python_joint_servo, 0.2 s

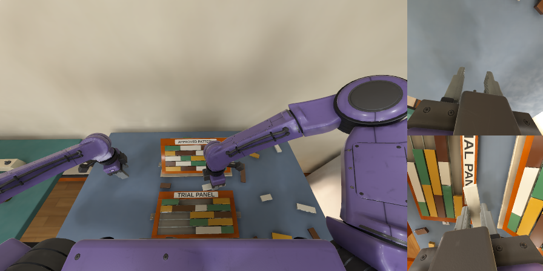R joints 120 16 51 123 -54 -60 0, 322 -44 84, -11 -1 -99, 97 23 -11, 22. L joints 138 87 25 124 -71 -88 -5, 383 365 72, 0 0 -100, -93 -37 1, 40. Torso joints 816. Base. Head 0 52. Camera 126 0 666, 62 0 -78, 0 -100 0
right.servo_j([2.094, 0.287, 0.883, 2.150, -0.940, -1.049, -0.005])
right.gripper.move(0.022)
left.servo_j([2.411, 1.510, 0.428, 2.162, -1.248, -1.543, -0.093])
left.gripper.move(0.040)
torso.move(0.816)
base.move(0.000, 0.000, 0.000)
head.move(0.000, 0.902)

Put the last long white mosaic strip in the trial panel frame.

right.servo_j([2.041, 0.043, 0.951, 2.050, -0.902, -0.980, 0.248])
right.gripper.move(0.014)
left.servo_j([2.412, 1.511, 0.428, 2.162, -1.247, -1.543, -0.094])
